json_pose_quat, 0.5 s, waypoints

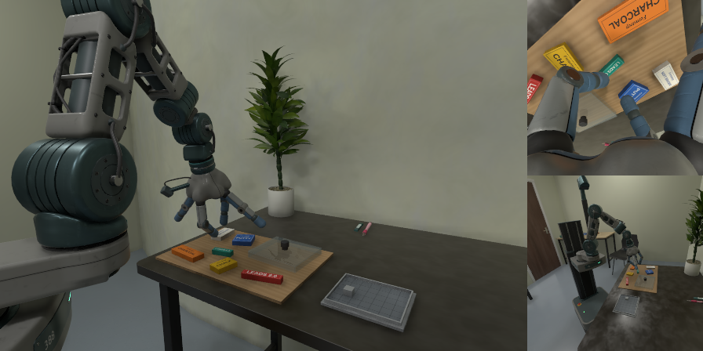R 473 311 92, 22 17 -96, 65 70 27, 30, tips 0 -25 158, 124 0 138, 0 25 157, -124 0 138. Camera 313 -456 355, 35 92 -17, 93 -36 -2
{"arm": {"position": [0.473, 0.311, 0.092], "rotation": [0.072, 0.365, 0.920, 0.119], "gripper": 0.030, "thumb": [0.000, -0.025, 0.158], "index": [0.124, 0.000, 0.138], "middle": [0.000, 0.025, 0.157], "ring": [-0.124, 0.000, 0.138]}}

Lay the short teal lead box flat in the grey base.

{"arm": {"position": [0.479, 0.315, 0.063], "rotation": [0.015, 0.369, 0.929, 0.025], "gripper": 0.020, "thumb": [0.000, -0.018, 0.155], "index": [0.121, 0.000, 0.141], "middle": [0.000, 0.017, 0.154], "ring": [-0.121, 0.000, 0.141]}}
